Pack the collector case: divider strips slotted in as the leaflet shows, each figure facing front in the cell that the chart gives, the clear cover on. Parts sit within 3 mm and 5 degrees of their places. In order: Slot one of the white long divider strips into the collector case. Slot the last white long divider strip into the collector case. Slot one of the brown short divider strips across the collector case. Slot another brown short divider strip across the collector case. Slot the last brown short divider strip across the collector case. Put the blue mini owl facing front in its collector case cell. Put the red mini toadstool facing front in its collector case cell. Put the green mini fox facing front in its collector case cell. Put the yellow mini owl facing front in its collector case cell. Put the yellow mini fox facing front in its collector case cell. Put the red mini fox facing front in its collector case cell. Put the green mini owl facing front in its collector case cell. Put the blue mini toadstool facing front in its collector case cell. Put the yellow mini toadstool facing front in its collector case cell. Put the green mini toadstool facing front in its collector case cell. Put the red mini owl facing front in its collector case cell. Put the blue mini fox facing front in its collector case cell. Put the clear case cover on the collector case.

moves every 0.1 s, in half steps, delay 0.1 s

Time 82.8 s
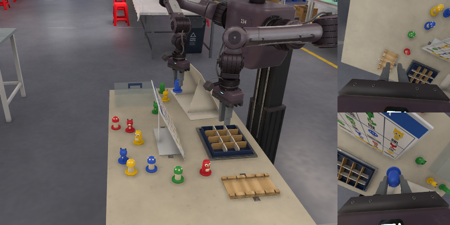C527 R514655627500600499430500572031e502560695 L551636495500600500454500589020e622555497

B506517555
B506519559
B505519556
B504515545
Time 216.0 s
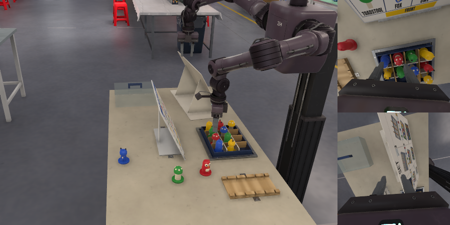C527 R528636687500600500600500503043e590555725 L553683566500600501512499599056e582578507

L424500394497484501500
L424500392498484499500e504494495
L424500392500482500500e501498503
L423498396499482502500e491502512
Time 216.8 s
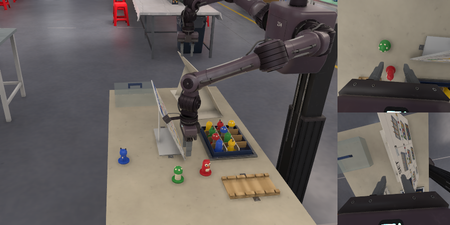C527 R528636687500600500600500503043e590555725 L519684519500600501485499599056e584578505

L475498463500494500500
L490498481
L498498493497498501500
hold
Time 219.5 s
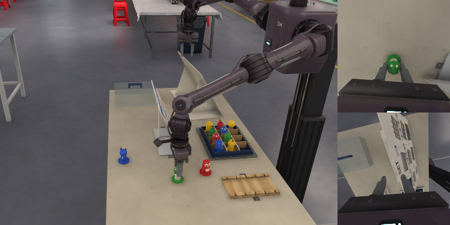C527 R528636687500600500600500503043e590555725 L513702511500600500481500598035e578594518

L507470505
L510450512
L521434529
L532428548
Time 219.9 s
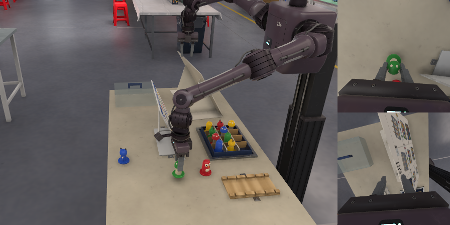C527 R528636687500600500600500503043e590555725 L514695513500600500481500598035e579588514

L545438569501502498500
L558452587
Re493496495 L572466594e516474478
L585476594e515482482
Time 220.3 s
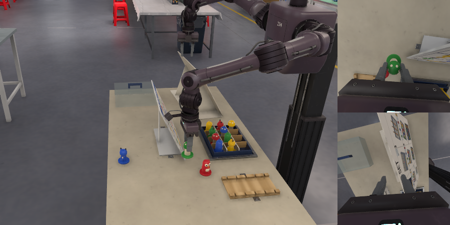C527 R528636687500600500600500503043e590555725 L524682529500600500482500598035e584579504

L599484585502502501500e519490477
L608484573
L614482560501502498500
L621484552
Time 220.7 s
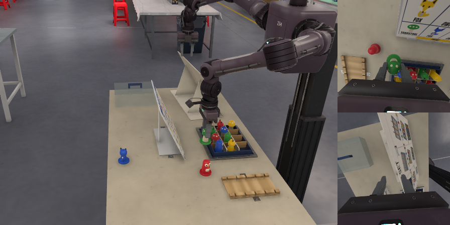C527 R528636687501600500600500503043e590555725 L546678548499600500483500598035e589575498

L623486547
L624490540
L616500538e503508497
L605516534500502500500e492514505
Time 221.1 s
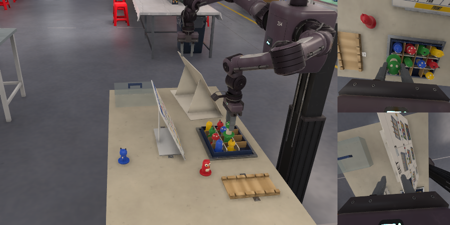C527 R528636687500600500600500503043e590555725 L573676558500600500483500599035e594576494

L582536525
L560550517501502498500
L536550511
L519542505
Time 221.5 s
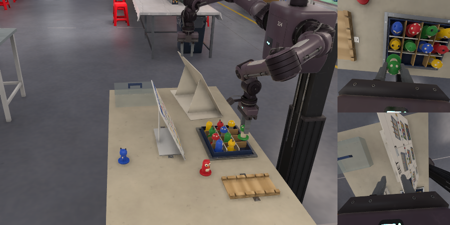C527 R528636687500600500600500503043e589555725 L589684563501600500485500599035e592582496

L509526499
L505512498
hold
hold
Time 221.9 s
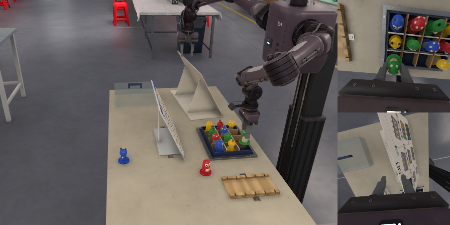C527 R528636687500600500600500503043e589555725 L590690563501600500485500599035e592587497

hold
hold
hold
L501500498
hold
L501500498
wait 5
L503502499
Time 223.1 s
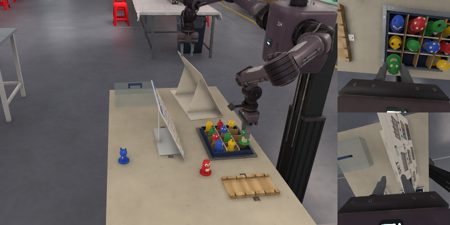C527 R528636687500600500600500503043e589555725 L590690563500600500485500599035e592587497

L502506501
L500516500
L501524498
L503530499502500501500
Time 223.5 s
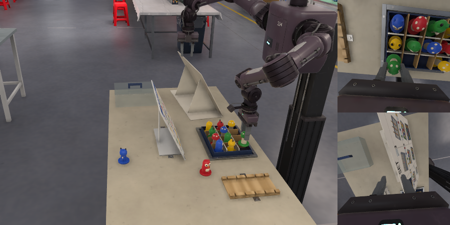C527 R528636687500600500600500503043e589555725 L590692563501600500485500599035e591588498

L502532501
L503530499
L503526499
L503516499
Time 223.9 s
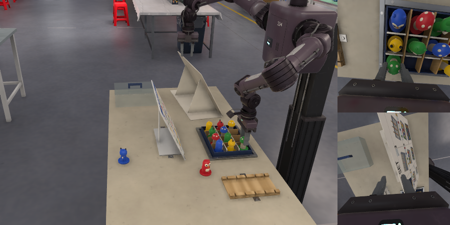C527 R528636687500600500600500503043e589555725 L590699563500600500484500599035e592592498

L503506499
L503502499
hold
L501500498
hold
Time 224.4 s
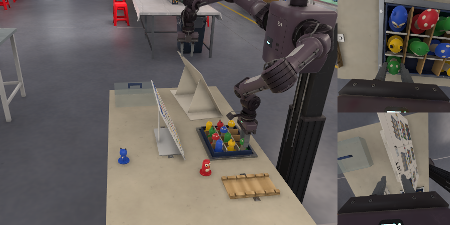C527 R528636687500600500600500503043e589555725 L590701564500600501485500599035e592593499

L501500498500500500512
hold
hold
hold
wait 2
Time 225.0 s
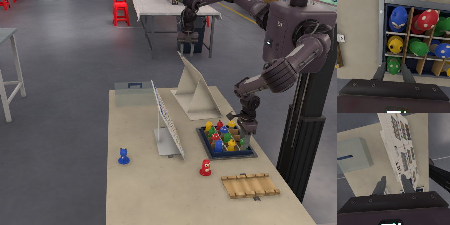C527 R528636687500600500600500503043e589555725 L589701563500600500485500599047e592593499

hold
L503496499
L503490499
L503478499500502500500e496484499
L501464498500504500509e495474496
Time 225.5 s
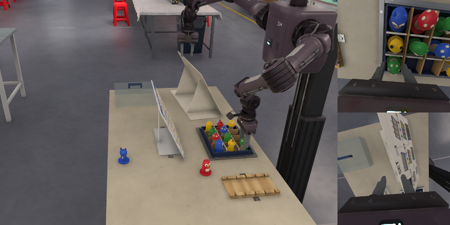C527 R528636687500600500600500503043e589555725 L589700563500600500485500599047e592593499

L496450494500512500500
L490442488499522502500
L475446476500534500500
L459458462500546500500
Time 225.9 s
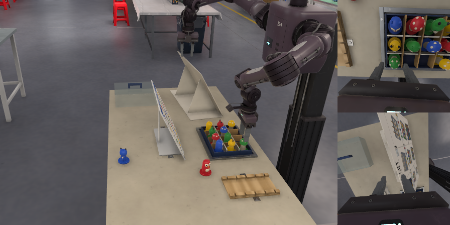C527 R528636687500600500600500503043e590555725 L588690562500600500494500600056e592586496

L439474446500556500500
L426486433500562500500
L416494425500566500500e518470485
L411500421500568500500
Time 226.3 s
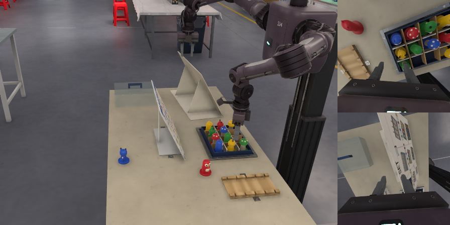C527 R528636687500600500600500503043e589555725 L575684551500600500535500594056e598577491

Re495496496 L410502421500568500500e506496496
L413502424499566502500
L421500429499560502500
L433498440500552500500
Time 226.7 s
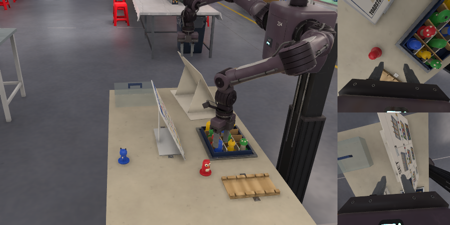C527 R528636687500600500600500503043e590555725 L555684534500600500576500565056e600574490

L450498456500538500500
L468500471499526502500
L484500486499514502500
L496498494499506502500
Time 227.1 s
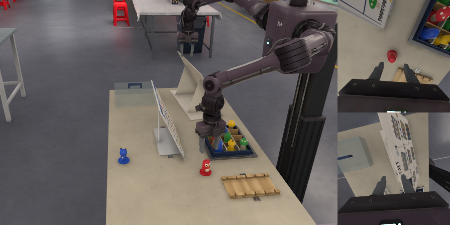C527 R528636687500600500600500503043e590555725 L543684523501600500592499539056e596573492

hold
L503500499500500500500
L503500499
hold
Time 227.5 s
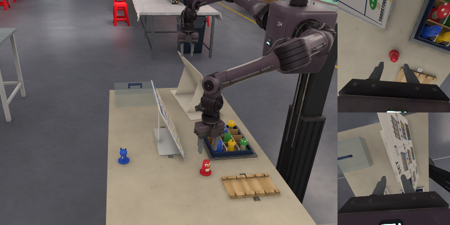C527 R528636687500600500600500503043e590555725 L542684523500600500593500536056e596573492

hold
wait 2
L504498499
hold
hold
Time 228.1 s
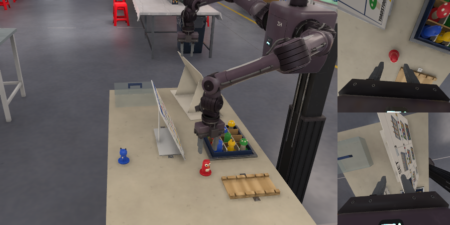C527 R528636687500600500600500503043e590555725 L542684523500600500593500536056e596573492

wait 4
L502504501
L502510501
L503524499
L503540499
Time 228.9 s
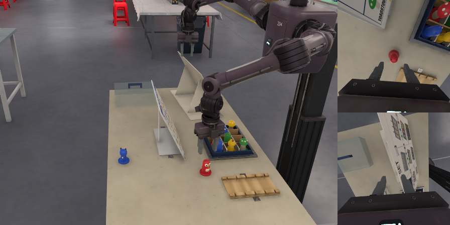C527 R528636687500600500600500503043e590555725 L542685523500600500593500536056e596574493

L502554501
L504560501500500500469
L504552499
L503538499e495534509
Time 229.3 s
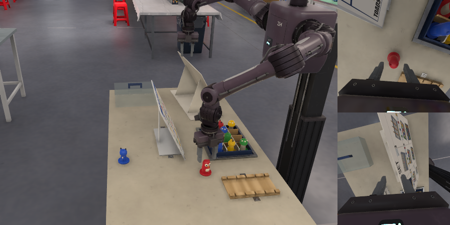C527 R528636687500600500600500503043e590555725 L542697523501600500593499536056e593580495

L503522499e501526503
L503510499
hold
hold
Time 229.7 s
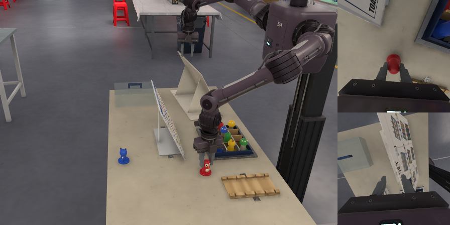C527 R528636687500600500600500503043e590555725 L542702523500600500593500536032e593584496

hold
L503506499500500500490
hold
L503502499
L503496499500498500500
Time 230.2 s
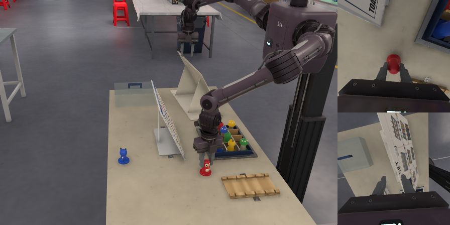C527 R528636687500600500600500503043e589555725 L542702523500600500593500536032e593584496

L503480503500494500500
L503458510499488502500
L504440525499478502500
L505432544500470500500
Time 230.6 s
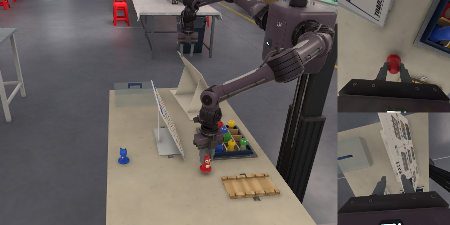C527 R528636687501600500600499503043e590555725 L542696524500600500590500543032e594582495

L505436568500462500500
L509446588501458498500
L516460602501458498500
L529474608500458500500
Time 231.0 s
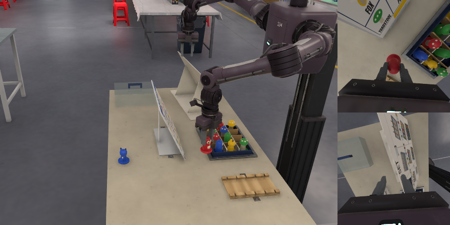C527 R528636687500600500600500503043e590555725 L543683541500600500574500568032e592579496

L548480609500458500500e465508538
L563482602500458500500e467506539
L576482591500458500500
L585482584500458500500e472504537
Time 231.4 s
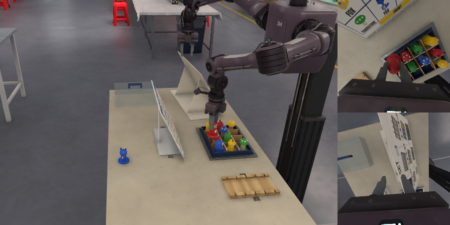C527 R528636687500600500600500503043e590555725 L554678565500600500549500587032e585580503

L590484579500458500500e467492545
L591492573500458500500e463484557
L584506567500458500500e466504560
L573522558500458500500e469516557
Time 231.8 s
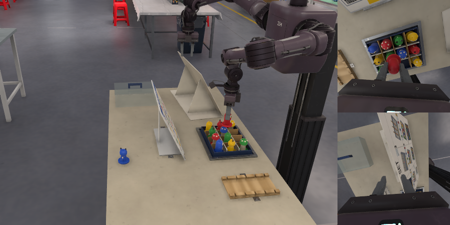C527 R528636687500600500600500503043e590555725 L573676582499600499519501598032e578579514

L556540544503462499500e477516553
L539548529502466501500
L524546515500476500500
L513538505500486500500
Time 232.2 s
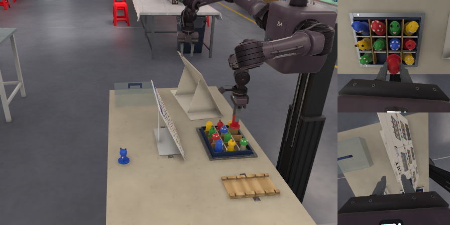C527 R528636687500600500600500503043e589555725 L584685592500600499492501600032e573584525

L506522500502492501500
L503508499
hold
hold
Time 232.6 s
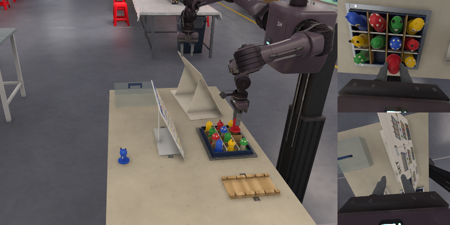C527 R528636687500600500600500503043e589555725 L585690592500600500487500599032e573588527

hold
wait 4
L503502499
L503508499
L503516499
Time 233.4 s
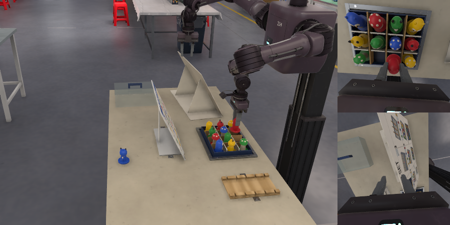C527 R528636687500600500600500503043e589555725 L585690592500600500487500599032e573589527

L503522499
L504528499
L503532497501500498500
L503530497
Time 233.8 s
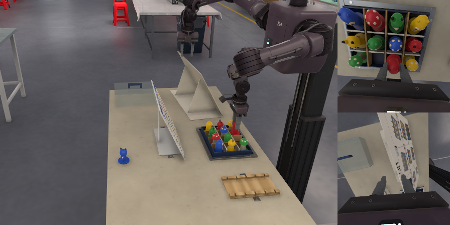C527 R528636687500600500600500503043e589555725 L585696592500600500487500599032e573592528

L501524498
L502516501
L503508499
hold
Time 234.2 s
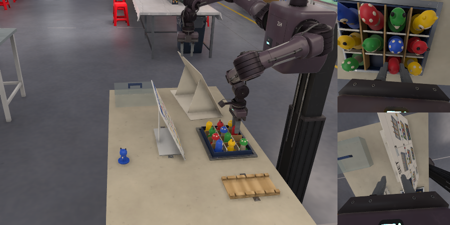C527 R528636687500600500600500503043e589555725 L585700592501600500487500599032e574595528

hold
hold
L501500498
hold
hold
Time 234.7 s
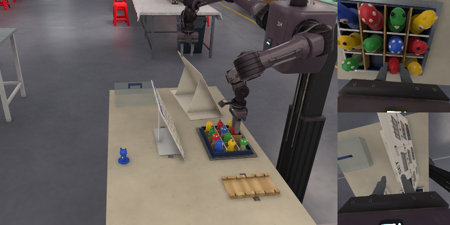C527 R528636687500600500600500503043e589555725 L585700592501600500487500599032e574595528

hold
L503498499
hold
hold
hold
L503500499500500500511
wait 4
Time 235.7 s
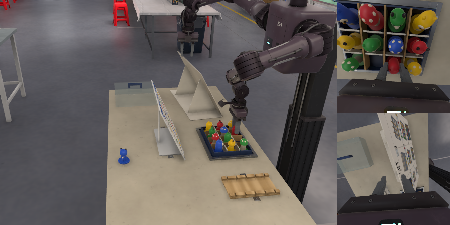C527 R528636687500600500600500503043e589555725 L585700592501600500487500599037e574595528

hold
L503498499
L503496499
L503490499
L501472496
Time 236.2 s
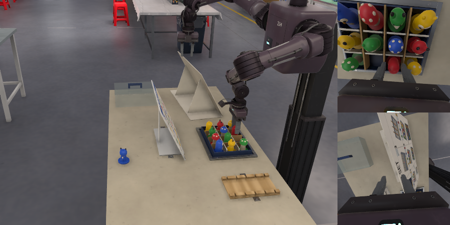C527 R528636687500600500600500503043e589555725 L585700592501600500487500599043e574595528

L500454494
L499436485
L494422470
L487418448
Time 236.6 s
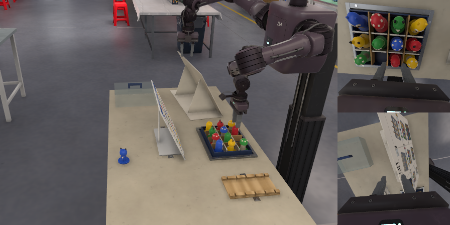C527 R528636687500600500600500503043e589555725 L585688590501600500487500599043e574589525

L480422427
L474428408
L472434396e571442402
L470436389e583444411
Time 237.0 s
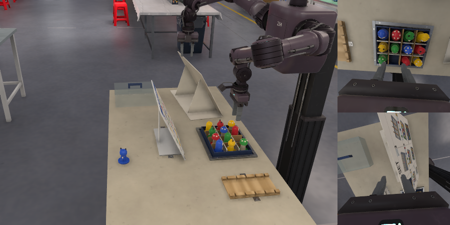C527 R528636687500600500600500503043e589555725 L579671573501600500487500599043e582576507

L470436389497500501500
L470436389e591454435
L468438388e591460448
L465436390e587462459
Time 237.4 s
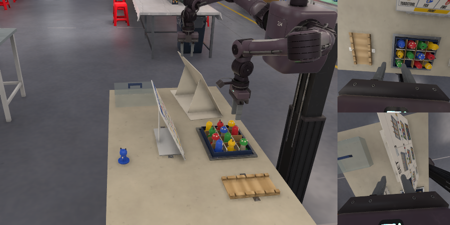C527 R528636687500600500600500503043e590555725 L572657548500600500487500599043e602565489

L468436388e577476470
L468436389e562484480
L470438389e549482488
L468442393e534480495
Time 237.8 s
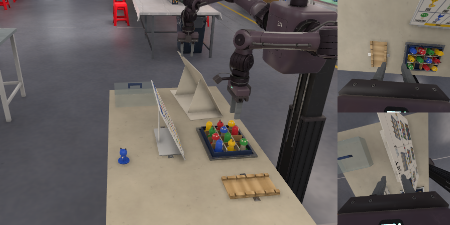C527 R528636687500600500600500503043e590555725 L564643523500600500487500599043e621559481

L472450401e518474502
L477466417e507476505
L481484436e498484506
L488504457e492494504
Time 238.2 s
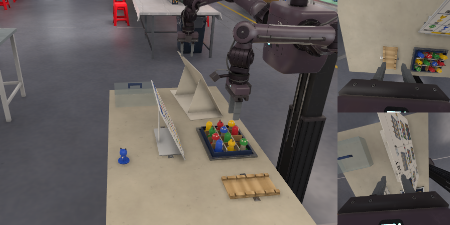C527 R528636687500600500600500503043e589555725 L558634503500600500487500599043e628555481

L494512475
L500510489
L503506499
L502502501
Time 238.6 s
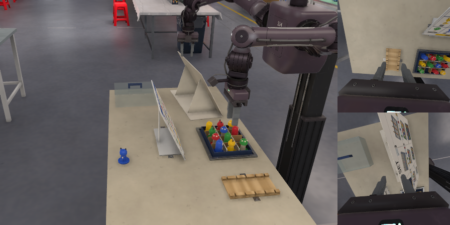C527 R528636687500600500600500503043e590555725 L557636498500600500487500599043e627555481

hold
hold
hold
B503502504
B509506515
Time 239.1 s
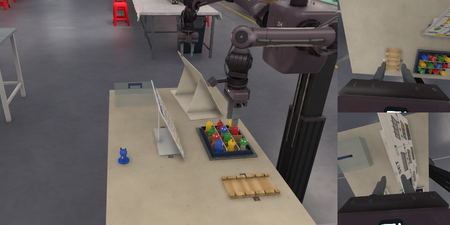C527 R528636687500600500600500503043e590555725 L557636498500600499487501599043e627555481

B518511529
B527517543
B534522554
B539526562
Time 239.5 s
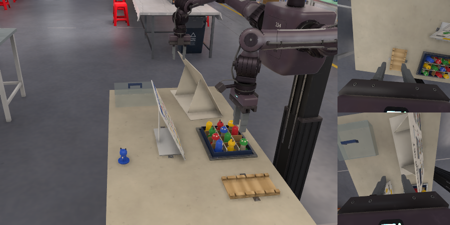C527 R513636667500600500599500514043e573555713 L561636482500600499477501597043e631555474

B542528568
B543529571
B541529569
B538527564
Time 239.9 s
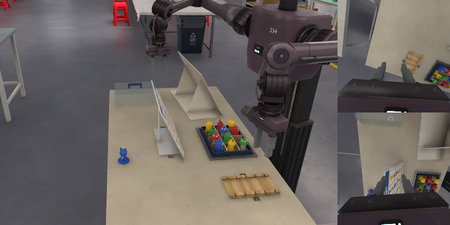C527 R487637619501600500594499534043e538555680 L573636449501600500456501590043e644555457

B535524558
L504498504 B529519548
B522514535
B513508521
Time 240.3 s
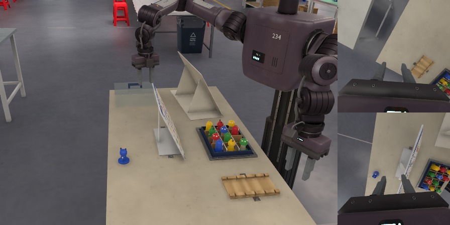C527 R476636579500600501587499549043e514555645 L590637425500600500442500582043e659555444

B505503508
hold
hold
hold
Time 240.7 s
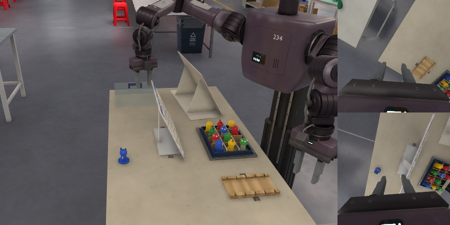C527 R475636574500600500586500551043e510555638 L592636423500600499440501580043e663555442

hold
hold
hold
hold
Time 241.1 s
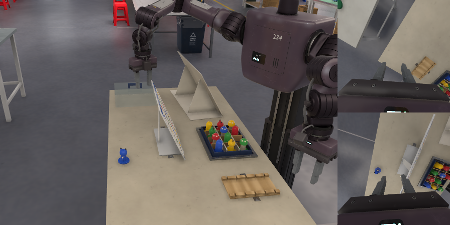C527 R474636573500600500586499551043e510555637 L592636422501600500440501580043e662555442

hold
hold
R500500500500498500500
R496502493500492500500
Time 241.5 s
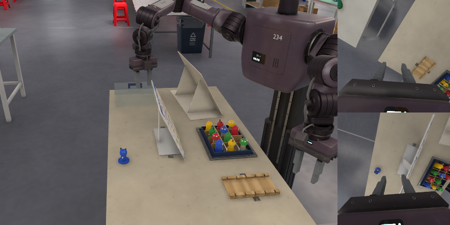C527 R475636574500600500586500552043e510555637 L592636423500600499440501580043e662555442

R489508481500480500500
R482514470500468500500
R472522455500452500500
R464530444500438500500
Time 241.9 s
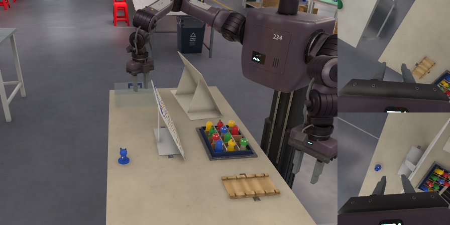C527 R471639568501600500574499567043e508553632 L592636423501600500440501580043e662555442

R461536436498428501500
R461542436498422501500e473512417
R463550442498418501500e473532420
R468556448497416500500e477544427
